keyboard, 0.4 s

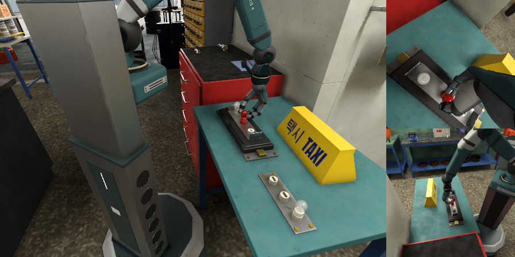R 200 415 725, -59 80 -12, 79 60 16, 20, tips 16 23 125, 21 57 124, 4 60 123. Base. Camera 499, -2 56 83, 100 3 0

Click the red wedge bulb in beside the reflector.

> r11 x15
